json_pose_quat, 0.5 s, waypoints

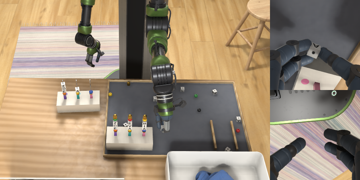R 73 -198 505, 0 -1 -100, 100 0 0, 27, tips 0 -23 145, 12 22 147, -12 22 147. L 466 559 888, 1 0 -100, 61 80 0, 7, tips 0 13 145, 12 -13 147, -12 -9 145. Base. Camera 1283 1043 2102, -54 -42 -73, -63 78 2
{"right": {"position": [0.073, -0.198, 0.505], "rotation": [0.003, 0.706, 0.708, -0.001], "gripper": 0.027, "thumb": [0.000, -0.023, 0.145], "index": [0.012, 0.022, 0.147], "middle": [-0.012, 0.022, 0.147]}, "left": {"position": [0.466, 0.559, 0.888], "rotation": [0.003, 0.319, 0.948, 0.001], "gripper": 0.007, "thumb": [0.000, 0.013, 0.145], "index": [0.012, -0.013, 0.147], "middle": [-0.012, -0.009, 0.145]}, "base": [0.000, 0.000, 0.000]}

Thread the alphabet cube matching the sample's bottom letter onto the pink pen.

{"right": {"position": [0.073, -0.199, 0.505], "thumb": [0.000, -0.023, 0.146], "index": [0.012, 0.021, 0.147], "middle": [-0.012, 0.021, 0.147]}, "left": {"position": [0.476, 0.515, 0.994], "rotation": [0.001, 0.280, 0.960, -0.003], "gripper": 0.000, "thumb": [0.000, 0.007, 0.143], "index": [0.012, -0.004, 0.143], "middle": [-0.012, -0.008, 0.144]}}
